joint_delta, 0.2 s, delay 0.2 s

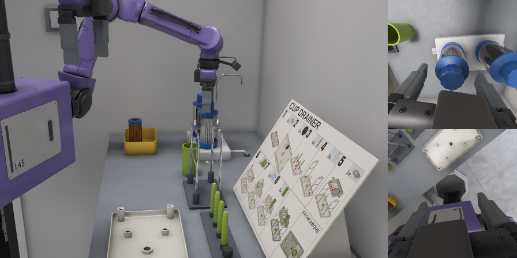R joints 157 22 73 79 29 -147 119, 350 -78 1174, 0 0 -100, 0 -100 0, 94. L joints 170 14 -27 96 15 -81 -170, 432 476 940, 0 0 -100, -22 98 0, 93. Torso joints 562. Base. Camera 813 -777 1296, -31 90 -32, 94 33 2

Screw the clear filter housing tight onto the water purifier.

R499502501503497502499500 L503402437448652373618501 T501 B500500500
